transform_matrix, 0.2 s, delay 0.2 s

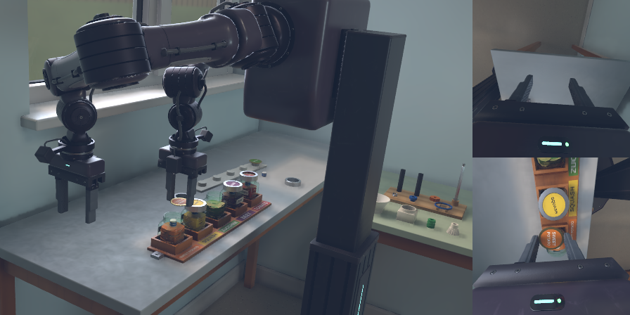R 279 103 938, 0 -1 -100, -100 0 0, 47. L 353 368 966, 0 0 -100, 100 0 0, 68. Base. Camera -394 1101 1421, 45 -84 -29, -87 -49 9
right matrix: -0.001 -1.000 -0.001 0.279 -1.000 0.001 -0.007 0.103 0.007 0.001 -1.000 0.938; gripper: 0.047
left matrix: 0.002 1.000 -0.004 0.353 1.000 -0.002 -0.003 0.368 -0.003 -0.004 -1.000 0.966; gripper: 0.068
base: 0.000 0.000 0.000

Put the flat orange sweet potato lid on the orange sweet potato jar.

right matrix: 0.000 -1.000 0.000 0.269 -1.000 0.000 0.000 0.143 0.000 0.000 -1.000 0.938; gripper: 0.043
left matrix: 0.002 1.000 -0.004 0.353 1.000 -0.002 -0.003 0.368 -0.003 -0.004 -1.000 0.967
